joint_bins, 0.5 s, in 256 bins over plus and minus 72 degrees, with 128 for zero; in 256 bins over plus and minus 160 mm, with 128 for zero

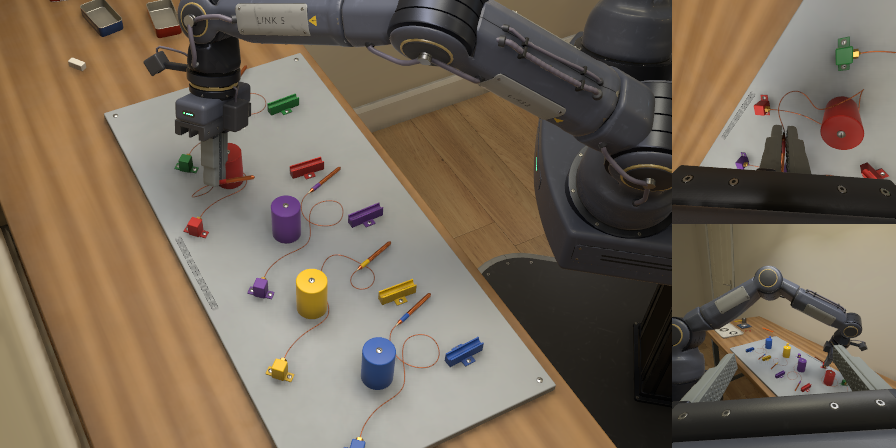R joints 13 5 -5 113 63 90 47, 369 -131 324, 8 99 -7, 98 -6 19, 110. L joints -1 55 8 58 -48 80 3, 618 260 65, -3 36 -93, -31 -89 -33, 5. Torso joints 454. Camera 292 1122 993, 12 -65 -75, -98 -19 1

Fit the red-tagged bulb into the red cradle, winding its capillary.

128 128 128 128 128 128 128 255 137 121 134 134 146 126 162 0 128
